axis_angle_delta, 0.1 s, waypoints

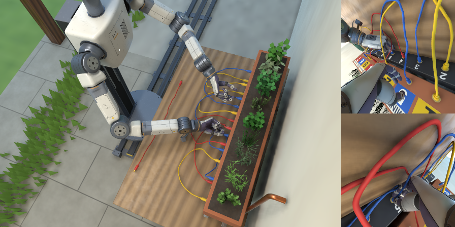R 703 -205 42, 97 -16 -16, 5 84 -54, 0, tips 16 44 124, 25 57 126, 6 50 123, -10 43 58, -22 41 53. L 706 -18 169, 99 4 -16, 6 83 55, 27, tips 15 -26 124, 24 -68 125, 6 -68 125, -10 -40 66, -21 -39 59. Base. Camera 746 -736 1422, -23 37 -90, 94 32 -10

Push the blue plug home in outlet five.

right position: 0.6 -0.1 0.1; rotation: 0.78 -0.04 -0.62 0.3; thumb: 0.1 1.4 -0.6; index: -0.4 -1.2 -0.4; middle: 0.0 -0.3 -0.1; ring: 0.0 0.0 0.0; little: 0.0 0.0 0.1
left position: 0.1 0.0 -0.1; rotation: -0.74 0.58 -0.33 0.6; gripper: 2.7; thumb: 0.0 0.0 0.0; index: 0.0 0.0 0.0; middle: 0.0 0.0 0.0; ring: 0.0 0.0 0.1; little: 0.0 0.0 -0.1
base: 0.0 0.0 0.0
